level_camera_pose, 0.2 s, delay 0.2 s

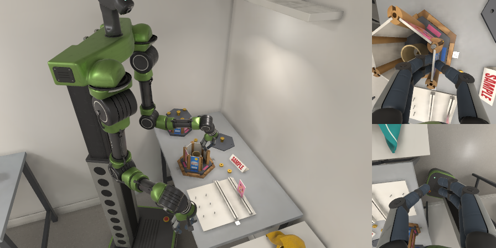R -6 964 542, -11 99 -3, -94 -11 -33, 16, tips 0 -17 145, 12 16 146, -12 16 147. L 138 1043 1127, -22 97 7, 93 19 32, 0, tips 0 9 144, 12 -7 146, -12 -6 146. Base. Camera 2020, 0 60 80, 100 -1 0
R499741386489599497406489467016t500500500i500500500m500500500 L535761532478597507593519532000t500500500i500500500m500500500 B500500500

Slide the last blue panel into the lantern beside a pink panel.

L535761532478597507593519532005t500504500i500496500m500496500
